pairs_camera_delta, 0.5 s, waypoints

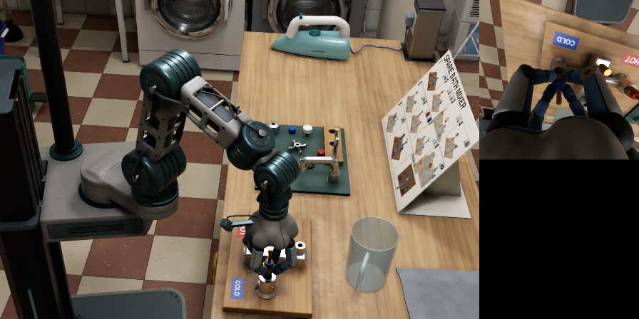R 63 229 1474, -3 77 63, 57 -51 65, 20, tips 0 -20 156, 19 0 157, 0 19 156, -20 0 157. Base. Camera 1221, 3 -77 -63

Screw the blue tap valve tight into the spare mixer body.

position x=+0 y=+6 z=+6 grip=-15 thumb thumb_x=+0 thumb_y=+11 thumb_z=-5 index index_x=-21 index_y=-3 index_z=-12 middle middle_x=+0 middle_y=-18 middle_z=-9 ring ring_x=+21 ring_y=-3 ring_z=-12 | base forward=+0 left=+0 turn_left=+0.0
